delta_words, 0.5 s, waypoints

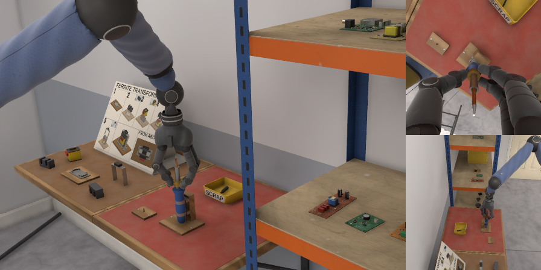R -118 652 1418, 0 100 0, 98 0 -19, 19, tips 0 -22 177, 15 19 177, -15 19 177. Base. Camera 800, -2 34 94, 100 7 0

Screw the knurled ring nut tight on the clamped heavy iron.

R down 1 cw 44 close 19t500525489i500485494m500484494
